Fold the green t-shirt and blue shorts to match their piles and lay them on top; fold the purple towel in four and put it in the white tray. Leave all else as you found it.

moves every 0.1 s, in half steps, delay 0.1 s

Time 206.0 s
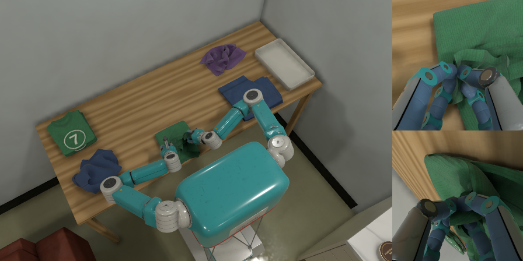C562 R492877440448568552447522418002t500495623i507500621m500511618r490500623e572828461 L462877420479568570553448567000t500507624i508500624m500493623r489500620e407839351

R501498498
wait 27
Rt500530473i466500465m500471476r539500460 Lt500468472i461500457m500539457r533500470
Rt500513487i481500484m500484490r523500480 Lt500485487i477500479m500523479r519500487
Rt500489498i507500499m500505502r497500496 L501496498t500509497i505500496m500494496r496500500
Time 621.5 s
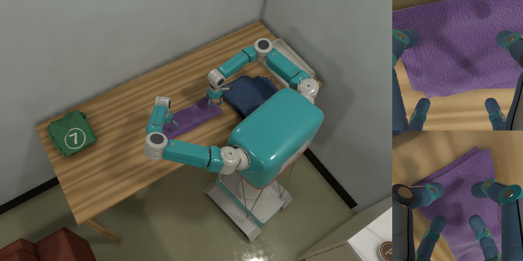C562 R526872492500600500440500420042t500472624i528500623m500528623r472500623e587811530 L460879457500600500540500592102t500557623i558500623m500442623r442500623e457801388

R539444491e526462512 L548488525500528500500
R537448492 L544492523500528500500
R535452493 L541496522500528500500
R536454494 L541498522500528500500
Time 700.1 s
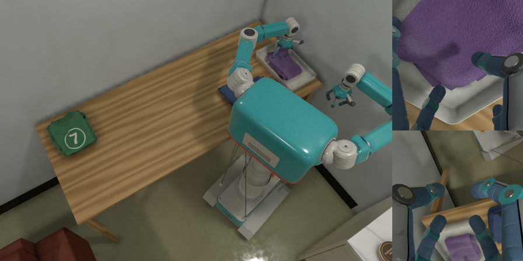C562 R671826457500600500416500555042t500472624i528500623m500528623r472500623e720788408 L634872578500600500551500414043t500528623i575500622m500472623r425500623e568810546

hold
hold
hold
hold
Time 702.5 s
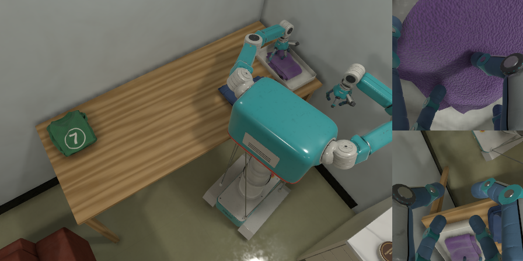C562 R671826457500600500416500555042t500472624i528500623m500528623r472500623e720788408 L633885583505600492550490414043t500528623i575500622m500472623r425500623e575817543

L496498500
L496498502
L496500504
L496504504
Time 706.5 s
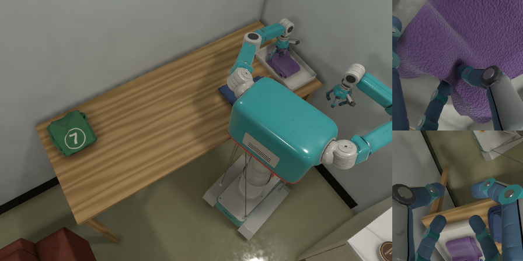C562 R671826457500600500416500555042t500472624i528500623m500528623r472500623e720788408 L633881583505600491550490414009t500508623i575500622m500486624r425500623e574816544

L503482494
L501484492502500502500
L503484490
L503484490
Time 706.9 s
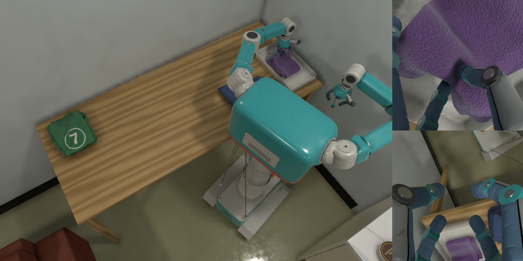C562 R671826457500600500416500555042t500472624i528500623m500528623r472500623e720788408 L634878582504600493550492414009t500508623i575500622m500486624r425500623e572814545

L505484489502500500500
L505484489
L505482489502500502500
L503484490
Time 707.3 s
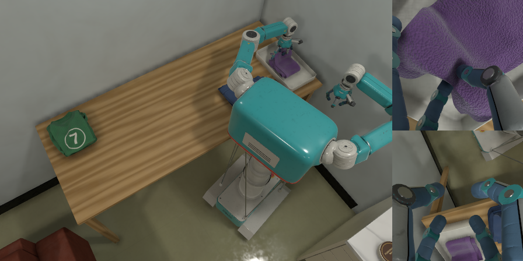C562 R671826457500600500416500555042t500472624i528500623m500528623r472500623e720788408 L635876580504600494550493414009t500508623i575500622m500486624r425500623e571813545

L505484488
L503486488
L505488489502500500500
L503490492
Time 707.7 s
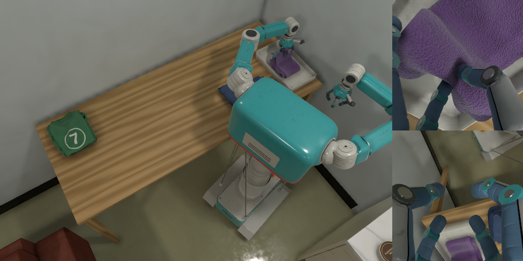C562 R671826457500600500416500555042t500472624i528500623m500528623r472500623e720788408 L636873578503600495550494414009t500508623i575500622m500486624r425500623e571812546

L503492492
L501492494
hold
L500496496
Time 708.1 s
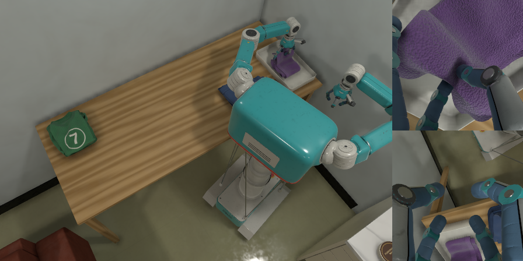C562 R671826457500600500416500555042t500472624i528500623m500528623r472500623e720788408 L637872576503600495550495414009t500508623i575500622m500486624r425500623e571811546

hold
hold
hold
hold
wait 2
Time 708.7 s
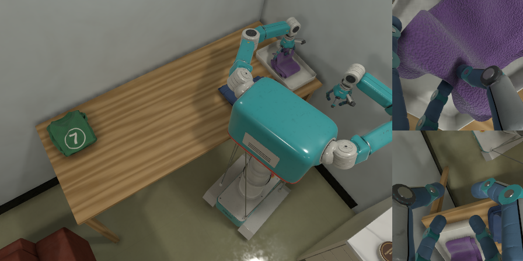C562 R671826457500600500416500555042t500472624i528500623m500528623r472500623e720788408 L637872576503600495550494414009t500508623i575500622m500486624r425500623e571811546

L498498500
L496500502
L494504505
L495508507
L493508509
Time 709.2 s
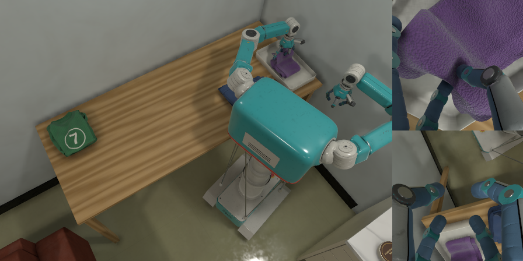C562 R671826457500600500416500555042t500472624i528500623m500528623r472500623e720788408 L637873577503600495550494414009t500508623i575500622m500486624r425500623e571811546

L493508509
L495508507
L495508507
L493508509
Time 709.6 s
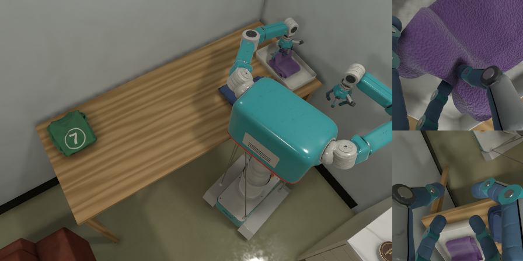C562 R671826457500600500416500555042t500472624i528500623m500528623r472500623e720788408 L636875579503600495550494414009t500508623i575500622m500486624r425500623e571812545

L493508509
L495506507
L496502502
hold
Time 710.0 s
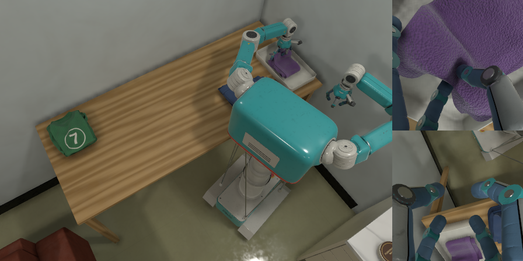C562 R671826457500600500416500555042t500472624i528500623m500528623r472500623e720788408 L635878581503600495550494413009t500508623i575500622m500486624r425500623e572814545

hold
hold
Lt500502500m500498499
hold
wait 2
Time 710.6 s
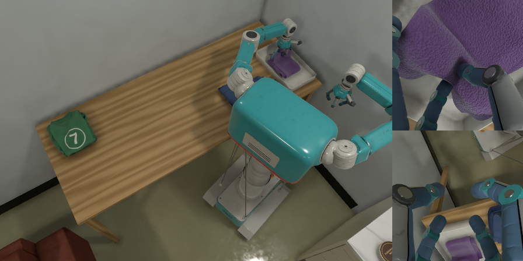C562 R671826457500600500416500555042t500472624i528500623m500528623r472500623e720788408 L634878581503600495550494414013t500510623i575500622m500483624r425500623e571814545

hold
hold
hold
hold
hold
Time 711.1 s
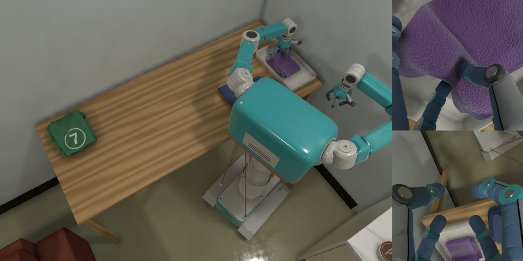C562 R671826457500600500416500555042t500472624i528500623m500528623r472500623e720788408 L634878581503600495550494414015t500510623i575500622m500482624r425500623e571814545

Lt500501500m500498499
hold
hold
hold
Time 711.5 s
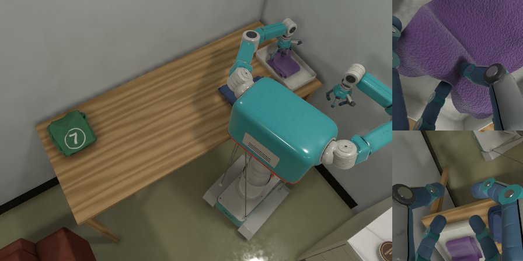C562 R671826457500600500416500555042t500472624i528500623m500528623r472500623e720788408 L634878581503600495550494414017t500511623i575500622m500481623r425500623e571814545

hold
hold
hold
hold
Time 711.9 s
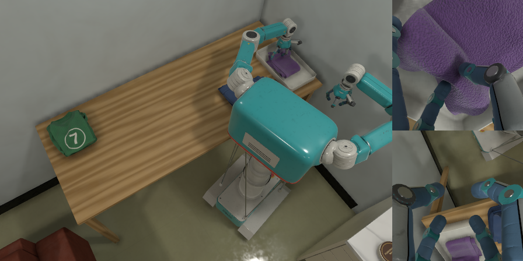C562 R671826457500600500416500555042t500472624i528500623m500528623r472500623e720788408 L634878581503600495550494414017t500511623i575500622m500480623r425500623e571814545

hold
hold
Lt500510500m500495500
hold
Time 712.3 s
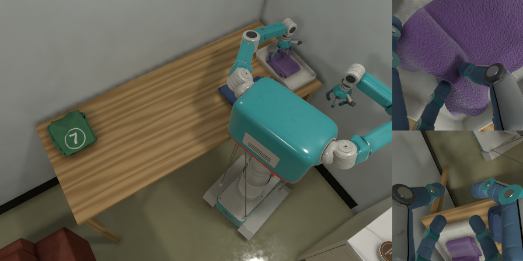C562 R671826457500600500416500555042t500472624i528500623m500528623r472500623e720788408 L634878581503600495550494414018t500511623i575500622m500480623r425500623e571814545

hold
hold
hold
hold
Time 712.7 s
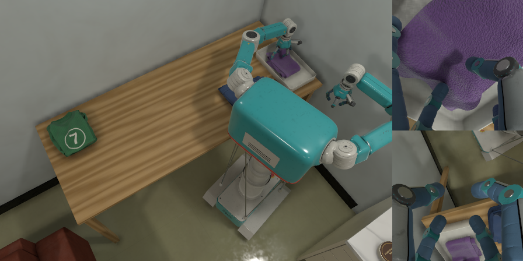C562 R671826457500600500416500555042t500472624i528500623m500528623r472500623e720788408 L634878581503600495550494414032t500521623i575500622m500476623r425500623e571814545

hold
hold
hold
hold
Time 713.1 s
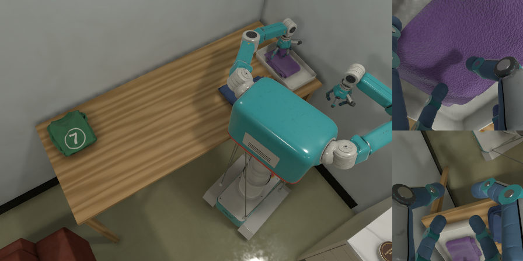C562 R671826457500600500416500555042t500472624i528500623m500528623r472500623e720788408 L634878581503600495550494414032t500521623i575500622m500476623r425500623e571814545

hold
L498500500
L498504500
L498506502
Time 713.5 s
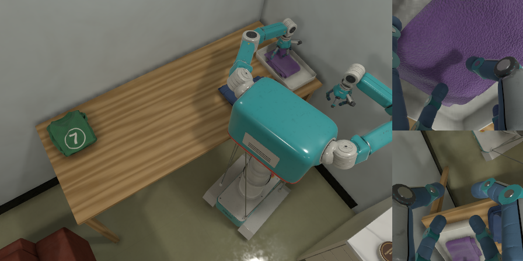C562 R671826457500600500416500555042t500472624i528500623m500528623r472500623e720788408 L634878581503600495550494414032t500521623i575500622m500476623r425500623e571814545

L498508502
L496510502
L496510500
L498506500
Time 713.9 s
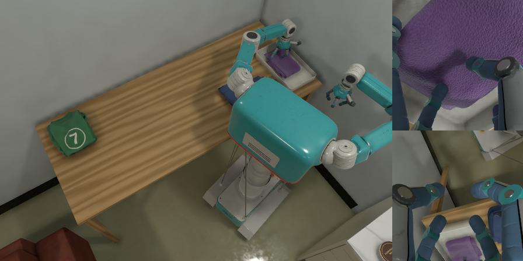C562 R671826457500600500416500555042t500472624i528500623m500528623r472500623e720788408 L634880582503600495550494414032t500521623i575500622m500476623r425500623e572815545

L498502500
L498500500
hold
hold
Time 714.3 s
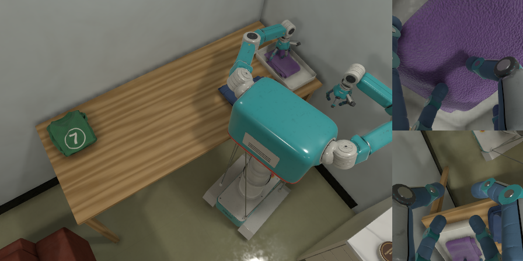C562 R671826457500600500416500555042t500472624i528500623m500528623r472500623e720788408 L634882582503600495550494414032t500521623i575500622m500476623r425500623e572816544

hold
L498496500
L496494504
L493492509
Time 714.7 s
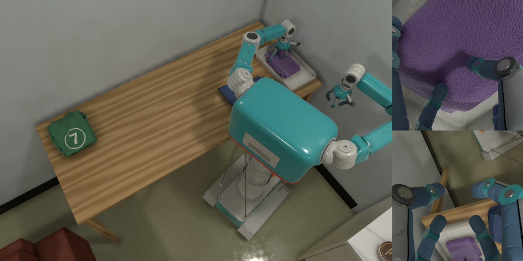C562 R671826457500600500416500555042t500472624i528500623m500528623r472500623e720788408 L634882582503600495550494414032t500521623i575500622m500476623r425500623e572816544

L491492511498500500500
L487494513
L487494513498500498500
L487496515
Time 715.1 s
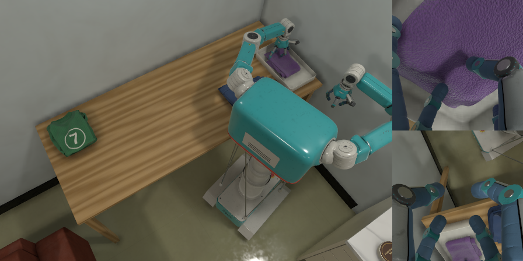C562 R671826457500600500416500555042t500472624i528500623m500528623r472500623e720788408 L632881584503600494550494414032t500521623i575500622m500476623r425500623e573815544

L487498515498500498500
L487498513498500498500
L487498515498500498500
L487502515498500498500
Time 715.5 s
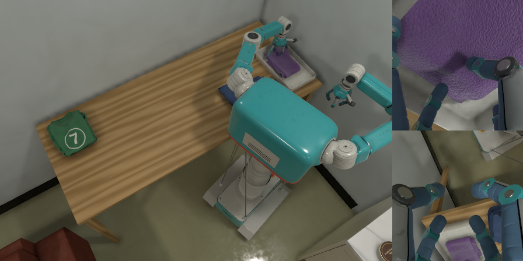C562 R671826457500600500416500555042t500472624i528500623m500528623r472500623e720788408 L630881588504600493550492414032t500521623i575500622m500476623r425500623e573815544

L489504513498500498500
L491506513498500498500
L491504511498500498500
L493502507
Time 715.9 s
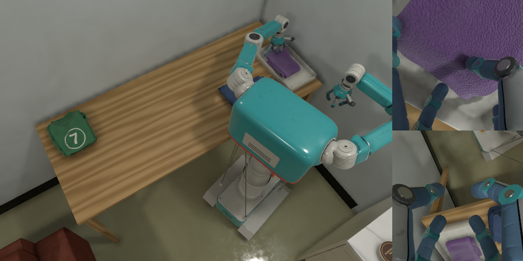C562 R671826457500600500416500555042t500472624i528500623m500528623r472500623e720788408 L627882591505599491550489414032t500521623i575500622m500476623r425500623e577816543

L494500505498500500500
L496500502
hold
hold
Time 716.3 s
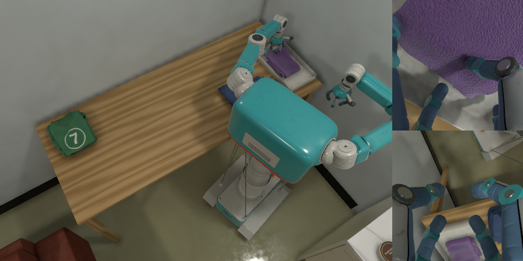C562 R671826457500600500416500555042t500472624i528500623m500528623r472500623e720788408 L627883593506599489550488414032t500521623i575500622m500476623r425500623e580816542

hold
Lt500514500
hold
hold
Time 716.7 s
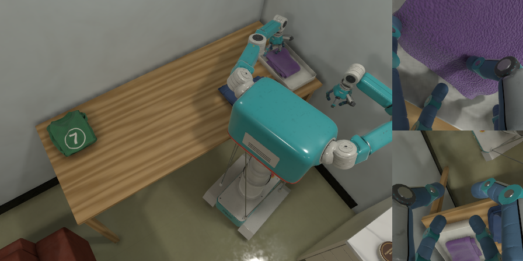C562 R671826457500600500416500555042t500472624i528500623m500528623r472500623e720788408 L626883593506599489550488414035t500524623i575500622m500476623r425500623e580816542

hold
hold
hold
hold
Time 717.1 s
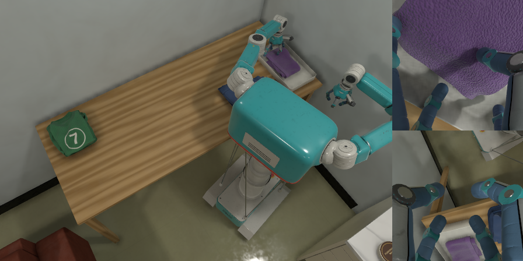C562 R671826457500600500416500555042t500472624i528500623m500528623r472500623e720788408 L626883593506599489550488414046t500535623i575500622m500476623r425500623e580816542

hold
hold
L500498500500500498500
L500500500502500496500
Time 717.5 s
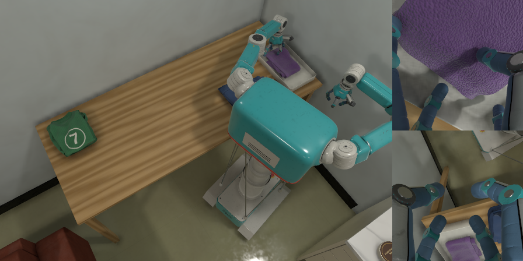C562 R671826457500600500416500555042t500472624i528500623m500528623r472500623e720788408 L626883593506599489550488414046t500535623i575500622m500476623r425500623e580816542

L500502502502500496500
L498506504502500496500
L500506502499500494500
L498508500499500494500
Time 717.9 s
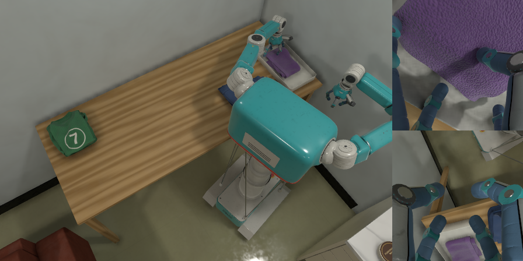C562 R671826457500600500416500555042t500472624i528500623m500528623r472500623e720788408 L627884593508599490549487414046t500535623i575500622m500476623r425500623e579817542

L498510500m500498501
L498510498m500497501
L500508498
L498508498m500497500
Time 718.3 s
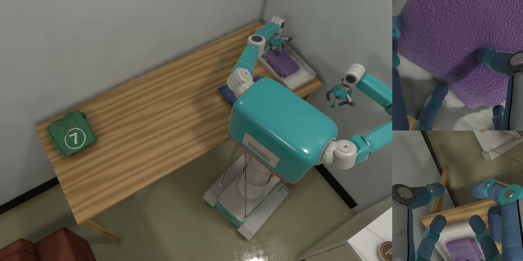C562 R671826457500600500416500555042t500472624i528500623m500528623r472500623e720788408 L627887594511599490549486414046t500535623i575500622m500475623r425500623e579818541

L496508498500500498500
hold
L496504500
hold
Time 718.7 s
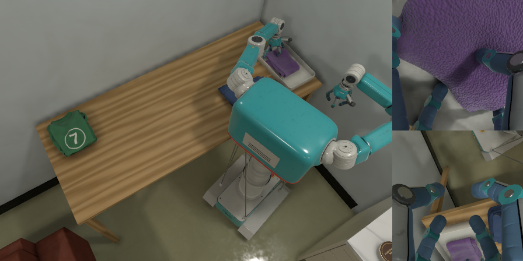C562 R671826457500600500416500555042t500472624i528500623m500528623r472500623e720788408 L627888594512599490549486414046t500534623i575500622m500475623r425500623e579819541

L498504498498500500500
Lm500498500
Lm500499500
L496502498t500492500m500498500
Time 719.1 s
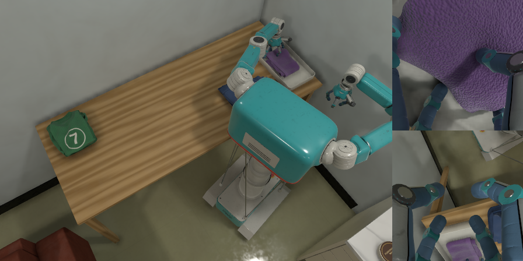C562 R671826457500600500416500555042t500472624i528500623m500528623r472500623e720788408 L627888594512599490549486414047t500534623i575500622m500474623r425500623e582819540

Lt500486503m500501500
Lt500486503m500509501
Lt500483500
Lt500482497
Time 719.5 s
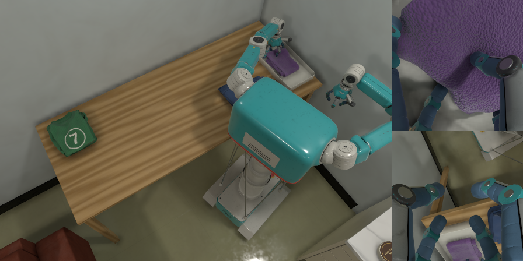C562 R671826457500600500416500555042t500472624i528500623m500528623r472500623e720788408 L627888594512599489549485414037t500526626i575500622m500476624r425500623e581818540

hold
hold
Lt500495498
hold
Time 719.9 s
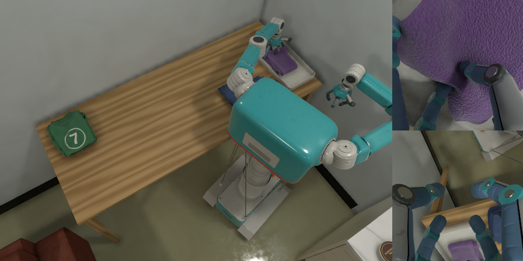C562 R671826457500600500416500555042t500472624i528500623m500528623r472500623e720788408 L627888593512599489549484414018t500512625i575500622m500481625r425500623e581818540

hold
L496504500
L496502498
L496500498
L496496498502500502500
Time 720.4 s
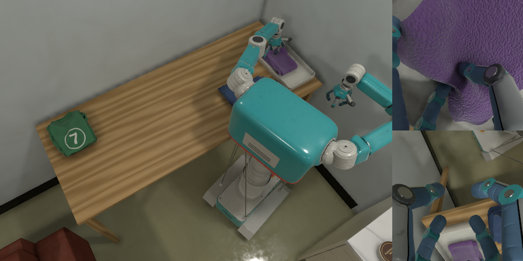C562 R671826457500600500416500555042t500472624i528500623m500528623r472500623e720788408 L627887593512599489549485414018t500512624i575500622m500481625r425500623e581818541

L500492496502500504500
L500488496
L501484494502500502500
L501484492502500502500
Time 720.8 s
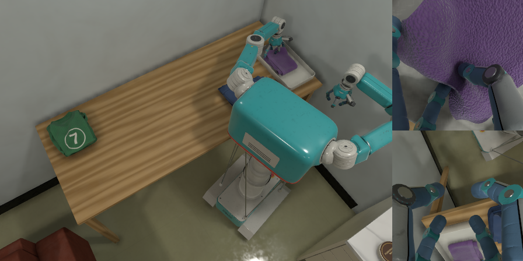C562 R671826457500600500416500555042t500472624i528500623m500528623r472500623e720788408 L627886593511599490549486414016t500510624i575500622m500481625r425500623e578818542

L501482492502500502500
L503480492502500502500
L503480494502500504500
L503482494
